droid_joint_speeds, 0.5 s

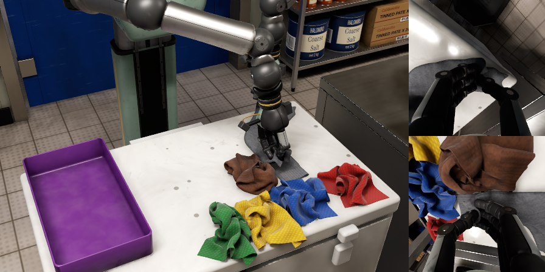R joints 101 -9 -116 60 -60 15 -17, 636 116 912, 19 14 -97, -98 -2 -19, 0, tips 0 -5 143, 23 4 145, 0 12 148, -23 4 144. L joints 115 48 -123 134 -70 3 113, 386 228 910, 0 1 -100, -52 86 1, 0, tips 0 7 142, 23 -6 144, 0 -11 146, -23 -6 144. Torso joints 715. Base. Camera 1524 -527 1780, -72 34 -60, 43 90 0

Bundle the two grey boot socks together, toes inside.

[-0.07, -0.09, -0.05, -0.16, 0.03, 0.03, -0.04, 1.00, 0.000, 0.000, 0.000, 0.000, 0.000, 0.000, 0.000, 0.000, 0.000, 0.000, 0.000, 0.000, -0.04, 0.11, -0.06, -0.11, 0.01, -0.05, -0.22, 1.00, 0.000, 0.000, 0.000, 0.000, 0.000, 0.000, 0.000, 0.000, 0.000, 0.000, 0.000, 0.000, 0.000, 0.000, 0.000, 0.000]
